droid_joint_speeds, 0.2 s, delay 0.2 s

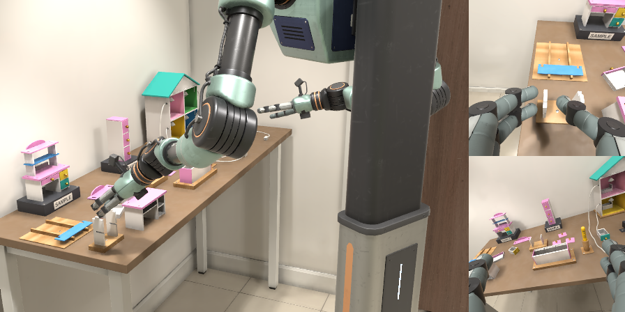R joints -10 15 97 86 -41 29, 528 -169 244, 73 64 -26, 57 -77 -28, 126, tips 0 -75 146, 12 74 147, -12 74 147. L joints -32 28 104 -24 -39 159, 380 461 121, 64 40 -66, 53 -85 0, 22, tips 0 20 146, 12 -19 147, -12 -19 146. Torso joints 916. Base. Camera -879 936 682, 78 -54 -31, -57 -82 -1

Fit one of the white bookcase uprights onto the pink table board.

[0.00, 0.00, 0.00, 0.00, 0.00, 0.00, 0.00, 0.000, 0.000, 0.000, 0.000, 0.000, 0.000, 0.000, 0.000, 0.000, 0.22, -0.17, -0.43, -0.12, 0.26, -0.03, 0.83, 0.000, 0.000, 0.000, 0.000, 0.000, 0.000, 0.000, 0.000, 0.000, 0.000, 0.000, 0.000, 0.00]
